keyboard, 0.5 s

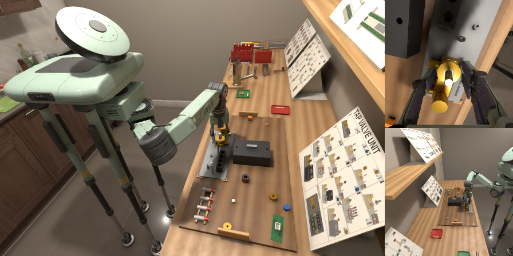R 51 660 785, 0 100 0, -100 0 1, 51. Base. Camera 727, -7 60 80, 99 12 0

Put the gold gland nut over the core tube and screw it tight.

> q61
